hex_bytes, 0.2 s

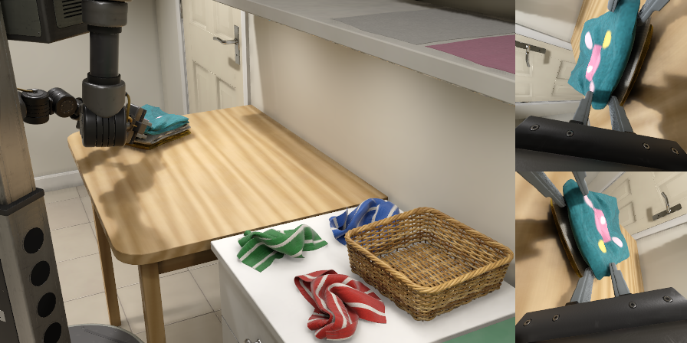R -362 616 1731, 27 50 83, 41 -83 37, 30. L -474 617 1808, 55 53 65, -26 84 -47, 30. Camera 691, -1 40 91, 100 2 0

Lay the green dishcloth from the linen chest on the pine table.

81979E76081B80080CBAA80885A75F7DC8097EAB92
